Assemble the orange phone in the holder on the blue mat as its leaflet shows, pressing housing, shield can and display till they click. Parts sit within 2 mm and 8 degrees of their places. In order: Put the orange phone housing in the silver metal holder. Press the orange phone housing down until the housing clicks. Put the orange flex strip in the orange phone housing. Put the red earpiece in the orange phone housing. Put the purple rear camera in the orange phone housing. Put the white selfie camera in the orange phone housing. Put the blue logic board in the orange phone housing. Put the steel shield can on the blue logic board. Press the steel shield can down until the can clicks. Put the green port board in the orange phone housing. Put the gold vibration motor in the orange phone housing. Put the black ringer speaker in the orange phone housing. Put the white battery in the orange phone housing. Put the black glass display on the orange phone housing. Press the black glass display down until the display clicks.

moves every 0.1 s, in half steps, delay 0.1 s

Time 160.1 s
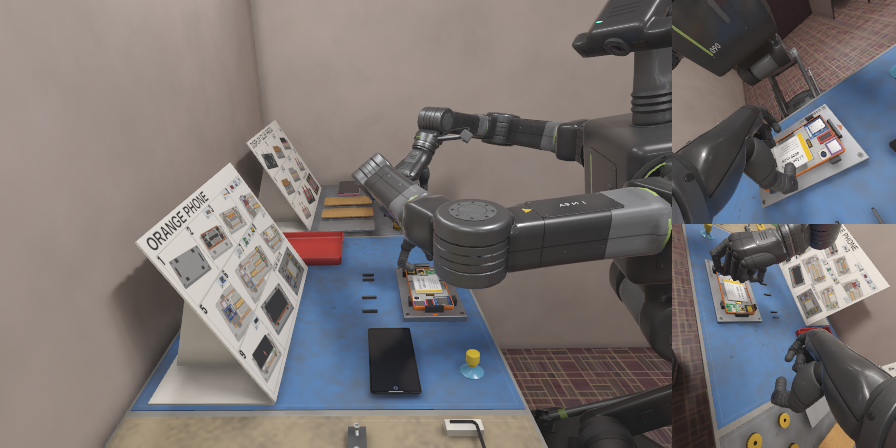C522 R547592503500600500426500433015t517526607i517568608m506544574r490540566l479539559e623558568 L543605440499600496400499506035t515487611i515419611m507456574r490459563l478461557e543560375

Lt503508510i502489512m499495523r500501501
Lt502516513i504481513m498472544r500501501
Lt498521509i506481507m498449544r500501501l501500501
Lt499516503i506491502m498447527r500500501
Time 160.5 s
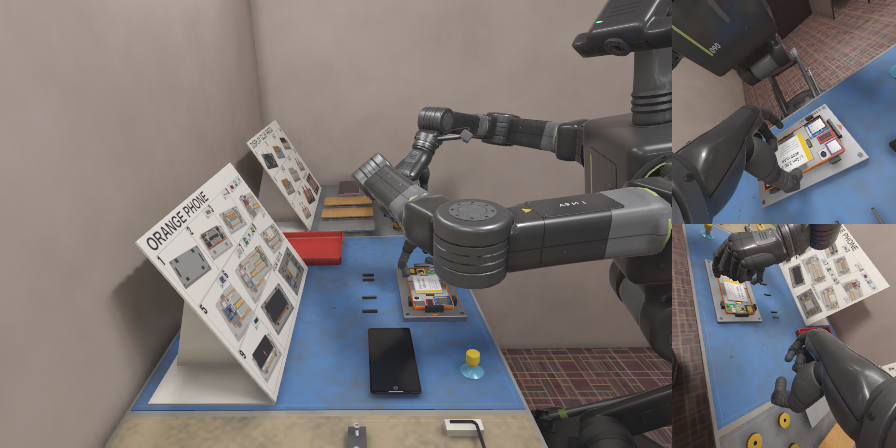C522 R547592503500600500426500433015t517526607i517568608m506544574r490540566l479539559e623558568 L543605440499600496400499506061t517499623i517402625m503444609r490460565l478460559e543560375

Li505495499m503465507
Lt500503499m503482500
hold
hold
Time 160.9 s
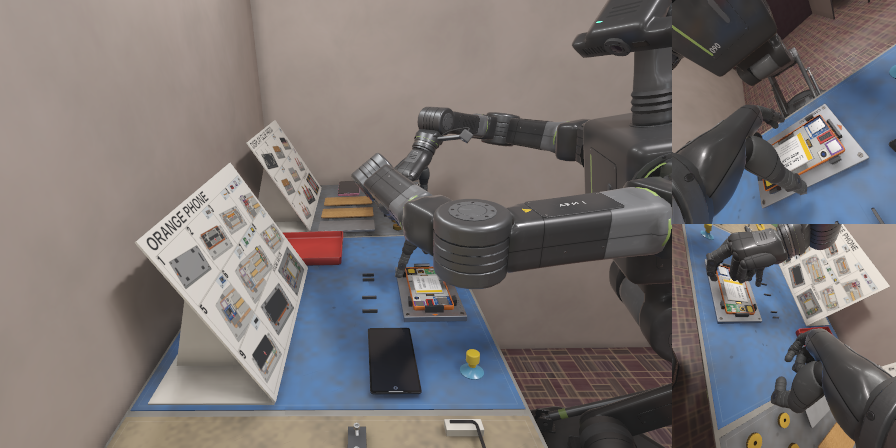C522 R547592503500600500426500433015t517526607i517568608m506544574r490540566l479539559e623558568 L543605440499600496400499506096t516511623i523395624m506397625r490460566l479461559e543560375

L493494484500494500500t499492501i500509501m500506500
L487490471500484500500m500506500e504490468
L482488461500464500500t500493501m500506500
L482490459500448500500t500496501
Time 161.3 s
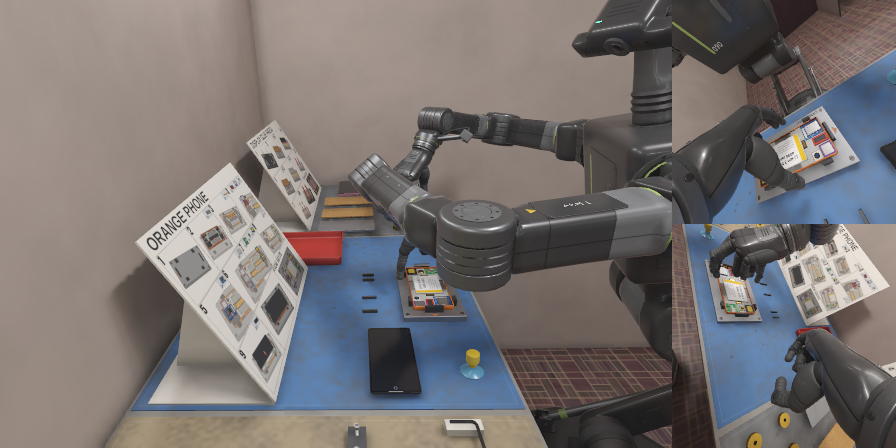C522 R547592503500600500426500433015t517526607i517568608m506544574r490540566l479539559e623558568 L541604436499600495400499499088t515504624i523403625m506400625r490460566l479461559e543559372

L482494457502436500500t500499500m500503500
L482496459502432500500e524500417
L482496461502430500500e530496416
L482496465502430500500
